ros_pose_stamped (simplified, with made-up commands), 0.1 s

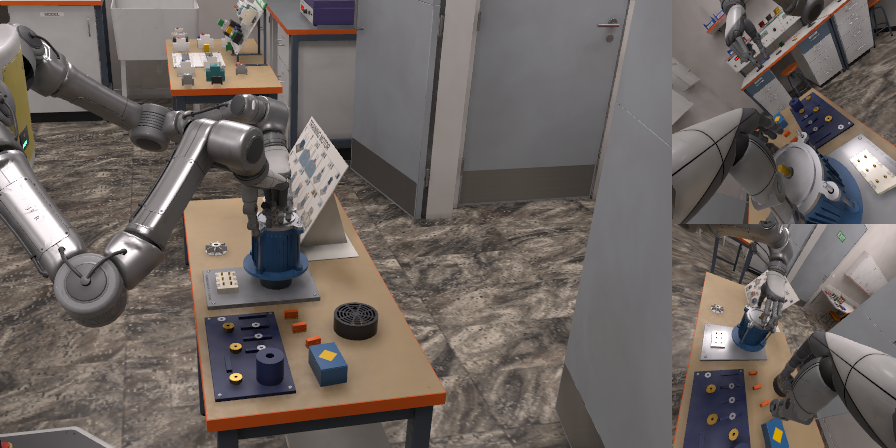R 588 -253 308, 0 0 -100, 63 78 0, 21, tips 14 25 134, 16 77 135, 7 47 80, -11 44 71. L 648 36 210, 2 -9 -100, -1 100 -9, 104, tips 8 15 130, 25 -118 132, 7 -118 133, -11 -118 129. Base. Camera 413 -1610 963, 21 88 -43, 98 -22 4
right_pose: {position: {x: 0.5876, y: -0.2528, z: 0.3077}, orientation: {x: -0.331, y: -0.944, z: -0.001, w: 0.003}}
right_gripper: {position: 0.0212}
right_thumb: {thumb_x: 0.0143, thumb_y: 0.0247, thumb_z: 0.1342}
right_index: {index_x: 0.0163, index_y: 0.0770, index_z: 0.1354}
right_middle: {middle_x: 0.0071, middle_y: 0.0472, middle_z: 0.0798}
right_ring: {ring_x: -0.0111, ring_y: 0.0438, ring_z: 0.0713}
left_pose: {position: {x: 0.6483, y: 0.0355, z: 0.2101}, orientation: {x: -0.008, y: 0.999, z: -0.044, w: 0.008}}
left_gripper: {position: 0.1037}
left_thumb: {thumb_x: 0.0082, thumb_y: 0.0151, thumb_z: 0.1302}
left_index: {index_x: 0.0250, index_y: -0.1177, index_z: 0.1322}
left_middle: {middle_x: 0.0070, middle_y: -0.1179, middle_z: 0.1332}
left_ring: {ring_x: -0.0112, ring_y: -0.1181, ring_z: 0.1288}
base: {forward: 0.0000, left: 0.0000, turn_left: 0.000}

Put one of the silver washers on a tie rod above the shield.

right_gripper: {position: 0.0214}
right_thumb: {thumb_x: 0.0149, thumb_y: 0.0246, thumb_z: 0.1335}
right_index: {index_x: 0.0162, index_y: 0.0772, index_z: 0.1353}
right_middle: {middle_x: 0.0071, middle_y: 0.0473, middle_z: 0.0800}
right_ring: {ring_x: -0.0111, ring_y: 0.0438, ring_z: 0.0714}
left_pose: {position: {x: 0.6485, y: 0.0357, z: 0.2271}, orientation: {x: -0.008, y: 0.999, z: -0.044, w: 0.007}}
left_thumb: {thumb_x: 0.0081, thumb_y: 0.0150, thumb_z: 0.1301}
left_index: {index_x: 0.0254, index_y: -0.1175, index_z: 0.1326}
left_middle: {middle_x: 0.0070, middle_y: -0.1178, middle_z: 0.1332}
left_ring: {ring_x: -0.0111, ring_y: -0.1178, ring_z: 0.1286}
base: {forward: 0.0001, left: 0.0000, turn_left: 0.000}
